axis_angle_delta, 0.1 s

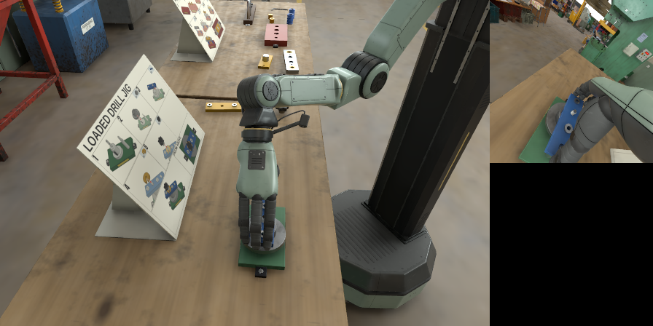R 729 195 78, -2 4 -100, 55 83 2, 115, tips 20 -21 143, 28 136 145, 6 136 146, -16 125 146. Base. Camera 1001 608 649, -36 -67 -65, -88 47 0

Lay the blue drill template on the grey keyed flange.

position: 0.0 0.0 -0.3; rotation: 0.33 -0.93 -0.18 0.2; thumb: -0.3 0.7 0.1; index: 0.0 -1.3 0.5; middle: 0.0 -0.9 0.2; ring: 0.0 0.0 0.0
base: 0.0 0.0 0.0
